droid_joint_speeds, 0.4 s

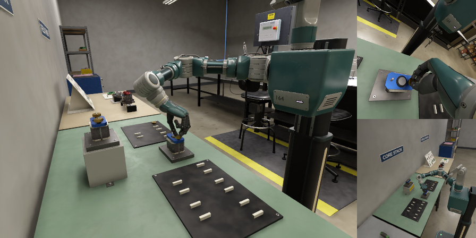R joints 94 49 -101 89 127 -100 -116, 451 -192 99, -1 0 -100, -92 39 1, 5, tips 15 36 125, 24 56 125, 6 56 125, -10 40 66, -21 39 59. Torso joints 686. Base. Camera 780 460 390, -43 -85 -31, -89 46 -3

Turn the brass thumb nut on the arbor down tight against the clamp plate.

[0.04, 0.64, -0.03, 0.53, -0.04, 1.20, 1.70, 0.93, 0.000, 0.000, 0.000, -0.001, 0.002, 0.001, 0.000, 0.003, 0.000, 0.000, 0.000, 0.000, 0.000, 0.000, 0.000, 0.000, 0.000, 0.000, 0.000]
